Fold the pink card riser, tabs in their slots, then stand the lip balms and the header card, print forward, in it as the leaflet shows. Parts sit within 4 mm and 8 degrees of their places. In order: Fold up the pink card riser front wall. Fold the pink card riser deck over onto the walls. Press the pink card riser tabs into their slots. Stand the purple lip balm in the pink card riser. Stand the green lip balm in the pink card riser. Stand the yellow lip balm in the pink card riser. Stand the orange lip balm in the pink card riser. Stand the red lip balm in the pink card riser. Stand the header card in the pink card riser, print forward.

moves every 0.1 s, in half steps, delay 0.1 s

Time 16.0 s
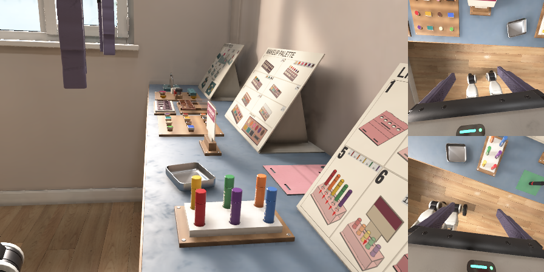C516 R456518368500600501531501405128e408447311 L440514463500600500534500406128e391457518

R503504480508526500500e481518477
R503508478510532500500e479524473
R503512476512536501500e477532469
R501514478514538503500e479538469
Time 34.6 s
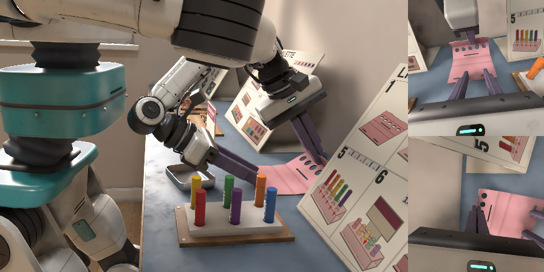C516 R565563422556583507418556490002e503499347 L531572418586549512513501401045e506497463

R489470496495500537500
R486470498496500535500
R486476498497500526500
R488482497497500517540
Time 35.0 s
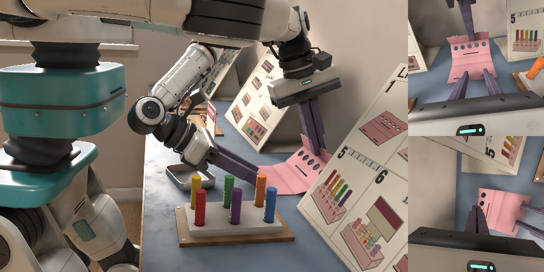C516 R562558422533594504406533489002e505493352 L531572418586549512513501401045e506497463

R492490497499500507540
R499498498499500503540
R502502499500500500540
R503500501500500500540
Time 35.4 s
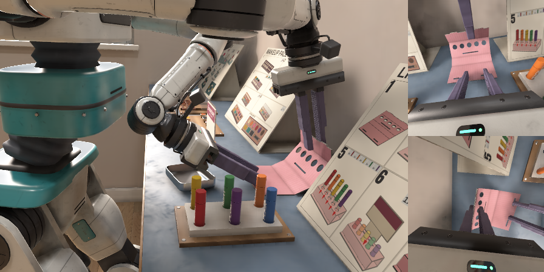C516 R560555421525597503404525489027e505491354 L531572418586549512513501401045e506497463

R503502501500500500528
hold
hold
R502506499
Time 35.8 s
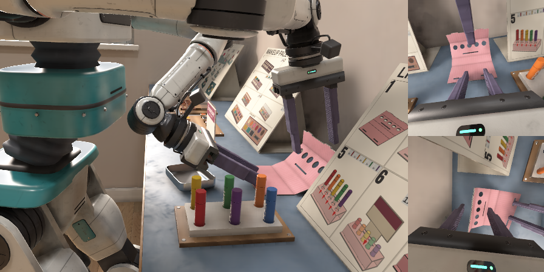C516 R560555421525597503404525488070e506491354 L531572418586549512513501401045e506497463

R495530498498500514500
R481552498496500529500
R459536497496500535500
R439506493497500532500
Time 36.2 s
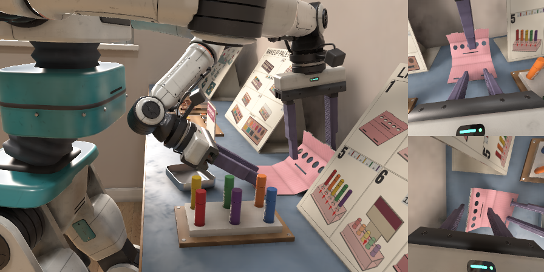C516 R559559421518598502402518488070e506494358 L531572418586549512513501401045e506497463

R431490490497500521500
R424494489498500514500
R429496489498500510500
R437498492500500509500
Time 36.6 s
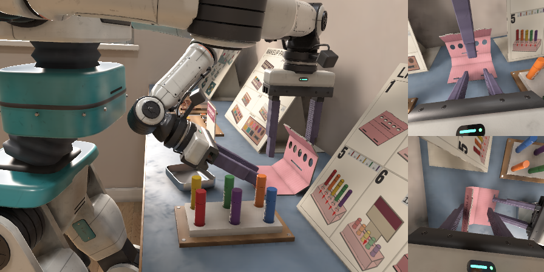C516 R546560420500600500401500488070e506494355 L531572418586549512513501401045e506497463

R446506494500500509500
R455514494499500507500
R466520494498500505500
R474522497 L498518501
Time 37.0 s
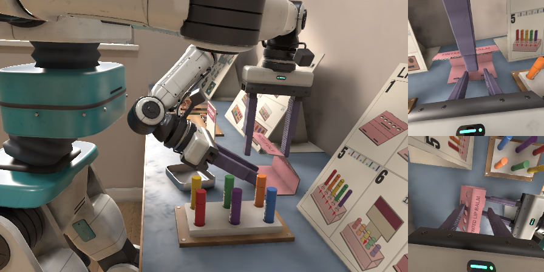C516 R532560418495600500401495488070e504495350 L531572418586549512513501401045e506497463

R486520498 L496506500496502511500
R495516498 L488496499497504517500e512488525
R497512499 L461496496495502527500
R495510498 L437494492494500534500
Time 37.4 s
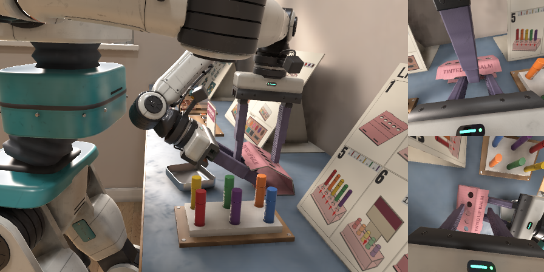C516 R529563417494600499401494488070e504497349 L531572418585552511513500401045e507496465

R495512498 L434480491495500537500
R497512499 L446464492496500535500
R497510499 L471442496499500516500
R497510499e500502500 L500430500501500493500e498440490
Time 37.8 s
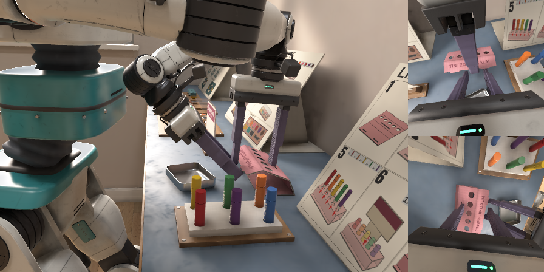C516 R527564417494600499401494488070e503498348 L517567416567574508512500401045e509492471

L533450504504500476500e495444480
L559480508504500467500
L570502509503498463500
L565510507504500465500
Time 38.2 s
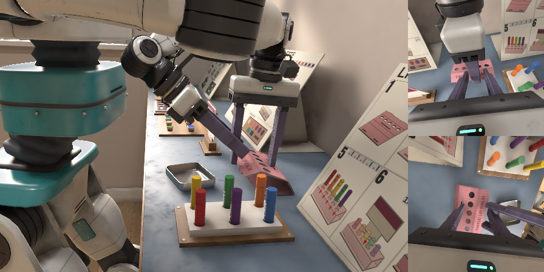C516 R527564417494600499401494488070e503496348 L523557417577564509512500401045e509483468

L538506502503500479500
L512502501
hold
hold
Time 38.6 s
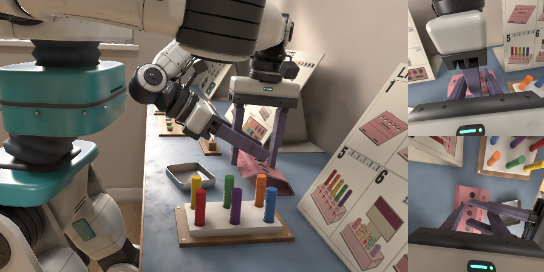C516 R527565417494600499401493488070e503497348 L532558418586550511512500401045e508484464

hold
hold
L496510502500502496500
L494520501501502493500
L493524499
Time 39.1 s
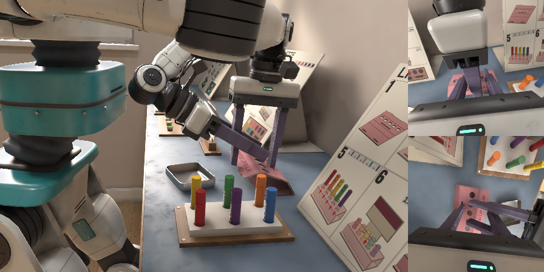C516 R527565417494600499401493488070e503497348 L531559418587549510512500401045e507485464

R502502499 L497520499
R502490499 L500514500
R503480501500500500540
R512484503501502493540
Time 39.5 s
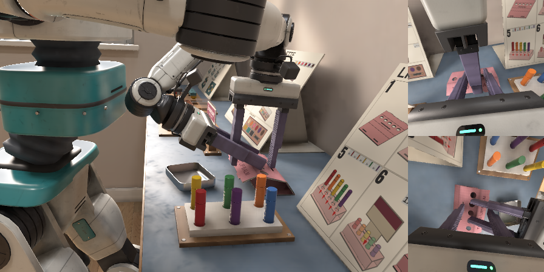C516 R527564417493600499401493488070e503496348 L531563418588547510511500401045e507488462

R522496505502502486540
R517502503501502488540
R504502500500500496540
R500500500500500500532
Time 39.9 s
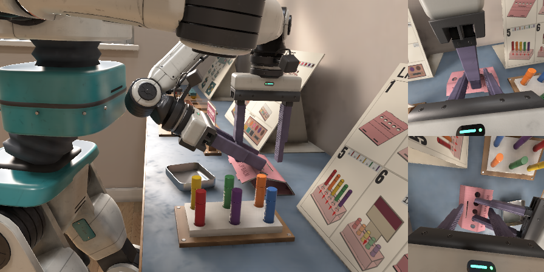C516 R530563418500600500401500489086e503495347 L530563418588547510511500401045e507488462

hold
hold
hold
R506522499500500500505
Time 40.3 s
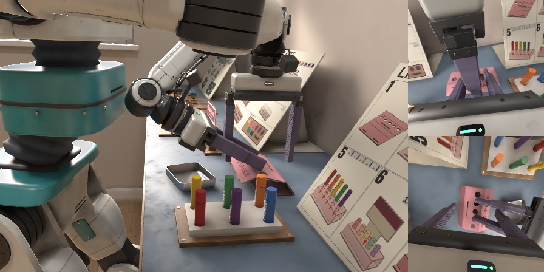C516 R530563418500600500401500489118e503495347 L530563418588547510511500401045e507488462

R512544501500500500497 L500500500
R507550501
R503542501
R500524500
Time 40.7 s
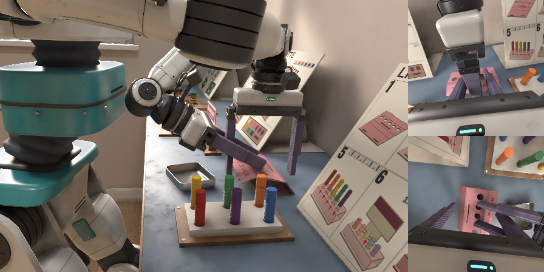C516 R531570418500600500401500489123e503499348 L530563418588547510511500401045e507488462

hold
hold
R500500500500500500460
R500500500500500500460
